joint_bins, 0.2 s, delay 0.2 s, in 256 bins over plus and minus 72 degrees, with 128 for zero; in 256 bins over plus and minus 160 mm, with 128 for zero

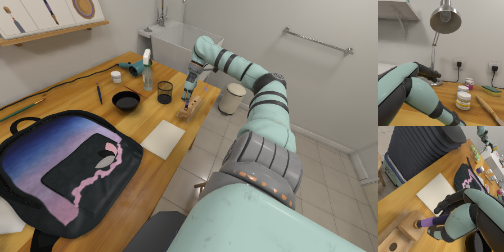R joints 11 90 2 82 156 -116 -65, 390 -521 135, 7 -14 -99, -16 98 -15, 23, tips 12 22 104, 20 57 105, 5 57 105. L joints -48 52 24 124 46 16 58, 340 450 119, 74 -52 -43, -67 -62 -41, 81, tips 13 10 103, 18 -89 104, 3 -89 105. Torso joints 172. Base. Head -55 43. Camera 149 -66 533, 26 -60 -75, -80 -57 18

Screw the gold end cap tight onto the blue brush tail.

128 127 127 127 127 128 127 72 129 128 128 128 128 128 128 128 128 128 128 128 128 128 127 128 255 128 128 128 128 128 128 128 128 128 128 128 128 128 128 128
